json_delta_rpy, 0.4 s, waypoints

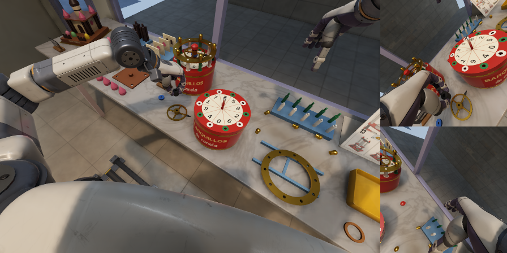R 589 -207 312, 0 0 -100, 100 0 0, 96, tips 15 -12 123, 21 106 124, 4 106 125, -13 107 122, -28 104 102. L 504 179 156, 3 -2 -100, -76 65 -3, 13, tips 15 -33 124, 24 -60 125, 6 -62 125, -10 -42 56, -22 -42 51. Camera 117 18 551, 53 14 -84, 26 -97 0

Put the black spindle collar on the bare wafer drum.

{"right": {"position": {"x": 0.1, "y": -0.2, "z": -0.2}}, "left": {"position": {"x": -15.4, "y": -117.6, "z": 52.6}, "rotation": {"roll": -0.2, "pitch": -0.1, "yaw": -16.1}, "grip": 0.00, "thumb": {"thumb_x": 1.9, "thumb_y": -9.1, "thumb_z": -2.0}, "index": {"index_x": -1.0, "index_y": 5.0, "index_z": -1.0}, "middle": {"middle_x": 0.0, "middle_y": 4.0, "middle_z": -2.0}, "ring": {"ring_x": -0.1, "ring_y": -1.5, "ring_z": -0.6}, "little": {"little_x": 0.4, "little_y": 0.0, "little_z": -0.2}}}
